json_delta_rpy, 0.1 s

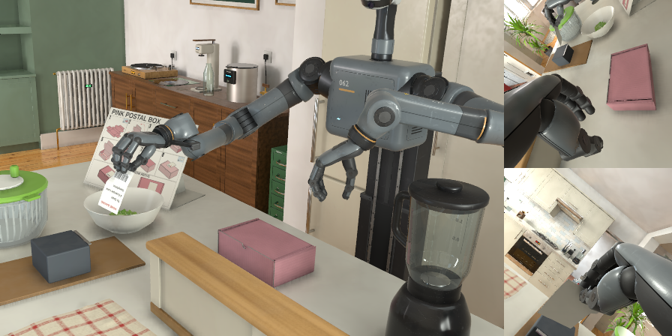R 780 -238 1174, 66 5 -75, 74 10 67, 0, tips 17 44 122, 24 55 124, 6 58 124, -13 54 120. L 508 229 1190, -4 7 -100, -54 84 8, 35, tips 17 -21 124, 26 -73 125, 6 -73 125, -15 -73 121. Base. Camera 1497 1010 1644, -65 -70 -31, -74 67 4

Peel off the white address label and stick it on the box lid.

{"right": {"position": {"x": -13.4, "y": 12.1, "z": -5.3}, "rotation": {"roll": -0.7, "pitch": 2.1, "yaw": 3.0}}, "left": {"grip": 0.37}}
